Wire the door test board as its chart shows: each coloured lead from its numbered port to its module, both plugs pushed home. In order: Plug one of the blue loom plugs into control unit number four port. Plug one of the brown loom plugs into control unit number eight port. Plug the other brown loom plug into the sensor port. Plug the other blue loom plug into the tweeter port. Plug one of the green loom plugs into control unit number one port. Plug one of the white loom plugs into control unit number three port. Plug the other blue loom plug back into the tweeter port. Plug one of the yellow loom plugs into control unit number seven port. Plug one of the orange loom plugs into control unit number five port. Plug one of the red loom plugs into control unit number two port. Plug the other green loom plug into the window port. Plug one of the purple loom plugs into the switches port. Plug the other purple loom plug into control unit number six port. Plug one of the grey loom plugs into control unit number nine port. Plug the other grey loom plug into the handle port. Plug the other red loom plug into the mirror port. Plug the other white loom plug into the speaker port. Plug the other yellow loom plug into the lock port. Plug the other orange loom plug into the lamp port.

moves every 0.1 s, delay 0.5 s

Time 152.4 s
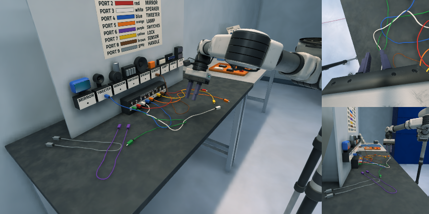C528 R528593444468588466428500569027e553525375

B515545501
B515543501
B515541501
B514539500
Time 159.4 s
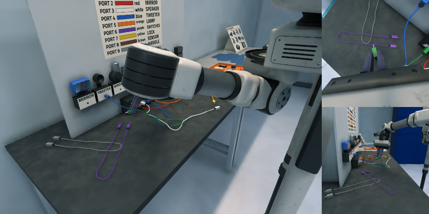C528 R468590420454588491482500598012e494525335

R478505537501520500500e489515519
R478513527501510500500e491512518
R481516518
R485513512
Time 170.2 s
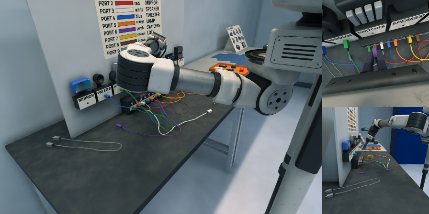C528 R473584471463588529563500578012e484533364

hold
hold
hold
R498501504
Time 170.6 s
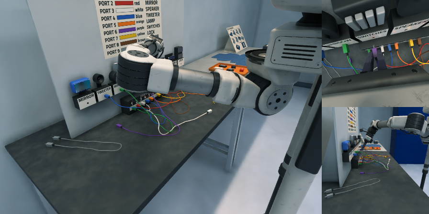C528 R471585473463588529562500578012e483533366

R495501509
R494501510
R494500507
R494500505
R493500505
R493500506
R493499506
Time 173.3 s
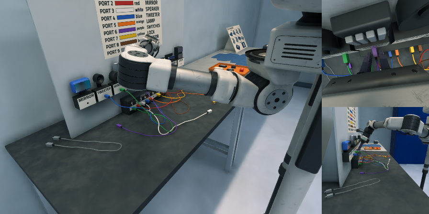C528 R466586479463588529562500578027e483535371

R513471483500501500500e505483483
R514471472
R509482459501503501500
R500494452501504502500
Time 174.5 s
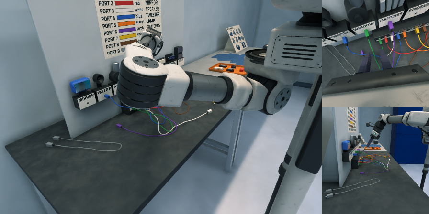C528 R469575449463586535568500573027e489532341

R475539490501505501500
R477540503501504501500
R483536515501502501500
R488529520
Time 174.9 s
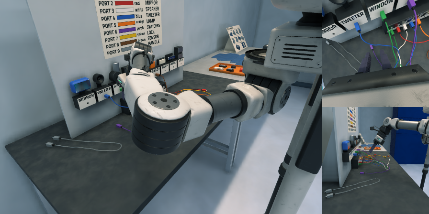C528 R460583431464584541574500567027e498543320

R492520520
R495513517
R497508512e494502509
R498504507e496498506
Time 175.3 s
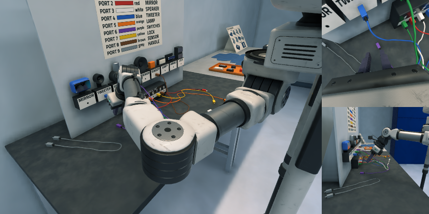C528 R451599428465582545578500562027e501555315

R499502503
R500501502
R500500501
hold
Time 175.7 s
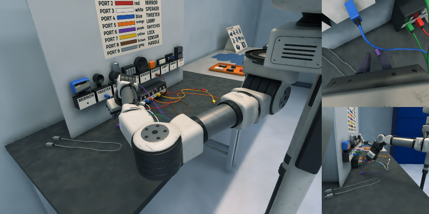C528 R447606435465582545579500562027e496561322

R500500500500501500500
hold
hold
R500513500500498500500
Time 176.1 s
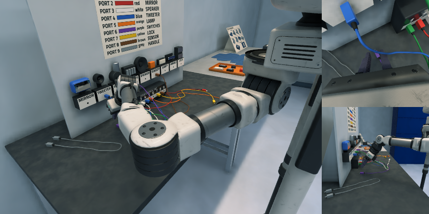C528 R447608437465582545578500562027e495560324

R500526500500496500500
R501529501500496500500
R500522501
R500516501
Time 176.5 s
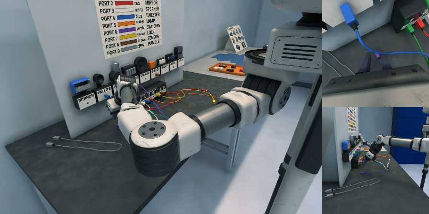C528 R447608437465582545579500561027e495560324

R500513500500499500500
R500508500e500501500
R500504499
hold
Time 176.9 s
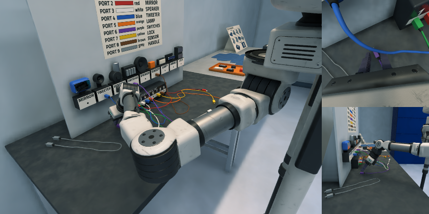C528 R447617437463582544576500565027e495565325

hold
hold
R500500501500500500473
hold
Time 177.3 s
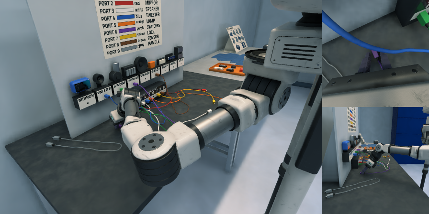C528 R447621437463582543576500565027e495568325

R500500500
hold
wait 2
R500495500
R500486500
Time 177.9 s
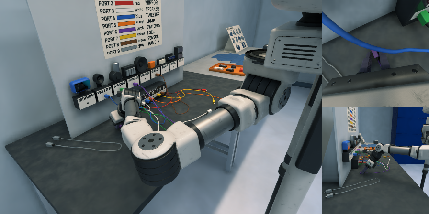C528 R447621438463582543576500565016e495568325

R500476500
R500470500
R500474500
R500486500e499490500
Re500496499
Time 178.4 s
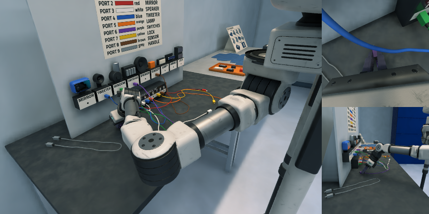C528 R447620437463582543576500565012e495568325

hold
hold
hold
R510494490500499500500
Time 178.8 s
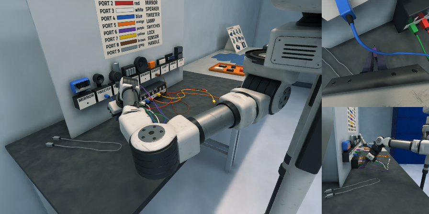C528 R447610437462582543576500565012e495563325

R521487479500497500500
R532480475500496500500e517488473
R539477479500495500500e515484478
R545476490499495500500e508483487
R548477501499495500500
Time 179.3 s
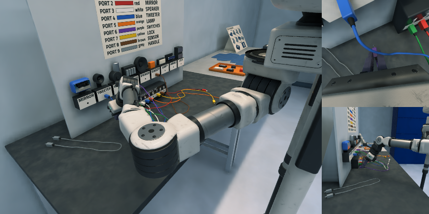C528 R447609437463582543576500565012e495562325

R548478512500496499500
R547482520500496499500e483482525
R545487528500496500500
R543491534500497500500
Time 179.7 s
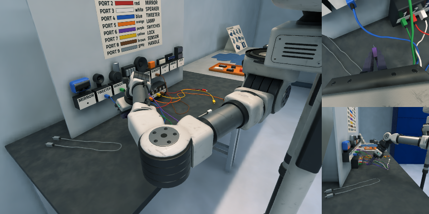C528 R459602429460582542572500569012e501558316

R539494539500497500500
R537498541e475487566
R534502544500498500500e479490570
R530505545e486494571
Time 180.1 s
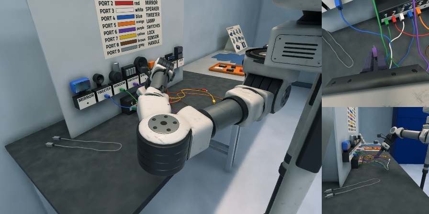C528 R478593433458582539567500574012e498551319

R524510548500499500500e491500569
R518513550500499500500e496503565
R510516551e501506559
R502519550e503510549
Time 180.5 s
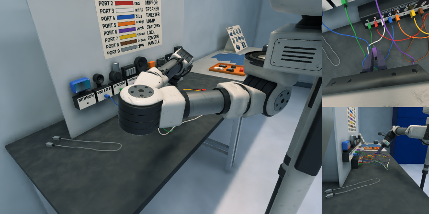C528 R495591448456582537564500577012e486546343

R489520546e504512536
R479521540e503511523
R476523530
R478524522
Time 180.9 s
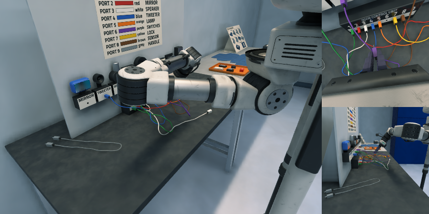C528 R504593465455582536563501578012e481545371

R484523513
R489519508
R494513503
R497508501
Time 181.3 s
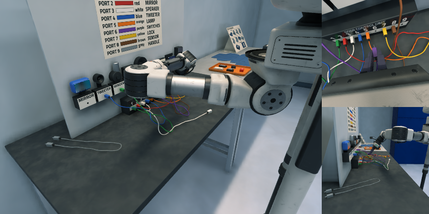C528 R501603487455582535562501578012e482549388

R499505500
hold
R500501500
hold
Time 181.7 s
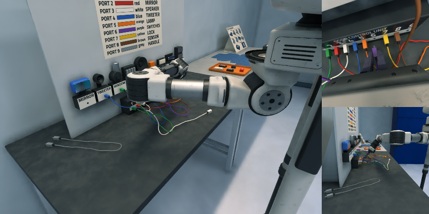C528 R494612494455582535562501578012e482554391

hold
R498500505e501498504
R496501509e501497505
R495501509
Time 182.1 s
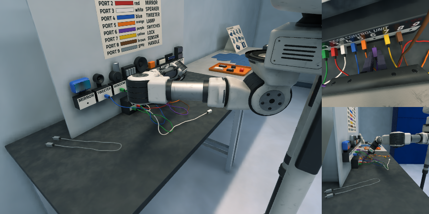C528 R494614494455582536562500578012e482556391

R495501507
R494500506
R493499506
R493499506
R493499506501500500500
